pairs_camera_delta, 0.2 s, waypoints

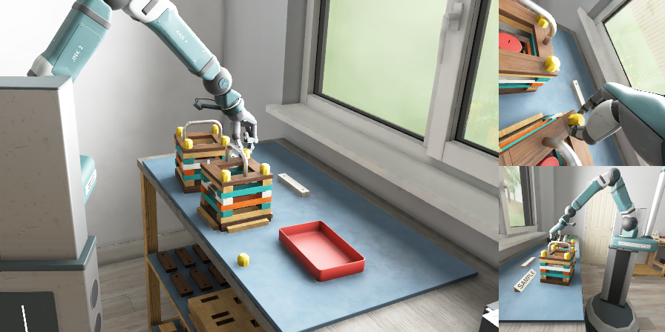R -10 -42 1506, 7 98 17, 63 -18 76, 11, tips 15 27 124, 16 64 124, 7 43 69. Base. Camera 714, 3 -92 -38

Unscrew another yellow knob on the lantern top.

position x=+0 y=+0 z=+1 rotation rx=+1.6 ry=+3.7 rz=+4.1 grip=+3 thumb thumb_x=-1 thumb_y=-2 thumb_z=-1 index index_x=+0 index_y=+4 index_z=+0 middle middle_x=+0 middle_y=+0 middle_z=+1 | base forward=+0 left=+0 turn_left=+0.0
